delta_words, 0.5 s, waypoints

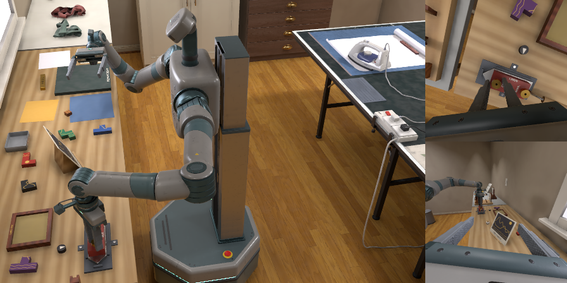R -548 934 1790, -5 23 -97, -99 11 8, 128. L -373 1148 1032, 0 100 0, -66 0 75, 36. Base. Camera 2016, 0 58 81, 100 -1 0

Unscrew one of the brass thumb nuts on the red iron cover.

R right 0 tipaway 0 L right 0 cw 74 B500500500
